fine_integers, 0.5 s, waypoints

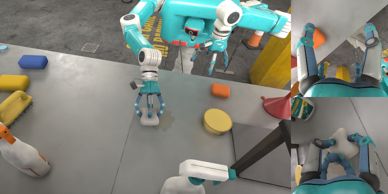R 772 -166 46, 72 17 -67, -66 -15 -74, 0, tips 0 -20 123, 33 0 124, 0 -17 79, -33 0 124. L 487 47 119, 0 0 -100, 0 -100 0, 126, tips 0 73 123, 73 0 123, 0 -73 123, -73 0 123. Camera 1163 -136 595, -65 -8 -76, -19 98 5
77201,-16607,4568,-18857,14970,-6620,0,0,-2025,12333,3265,0,12352,0,-1726,7889,-3291,0,12423,48682,4681,11948,-31416,12,41,12610,0,7273,12311,7281,0,12307,0,-7281,12308,-7281,0,12308

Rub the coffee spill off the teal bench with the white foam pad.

76664,-16940,6053,-18871,14990,-6614,35,0,-2013,12322,2948,0,12291,0,-1721,7960,-2949,0,12292,48717,4653,11873,-31417,17,18,12610,0,7274,12311,7281,0,12307,0,-7281,12308,-7281,0,12308
